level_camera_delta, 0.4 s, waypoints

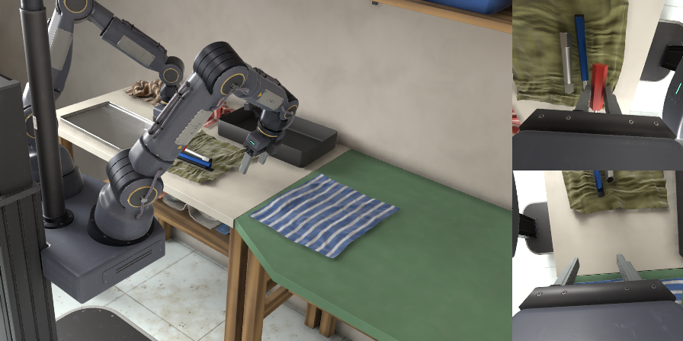R 45 820 1511, -27 94 22, 63 0 77, 71. L -198 846 1676, 0 100 1, -63 1 -78, 24. Base. Camera 919, 3 49 87, 100 -7 0

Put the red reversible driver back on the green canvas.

R500500500499500499500 L550515465499501500476 B500500500
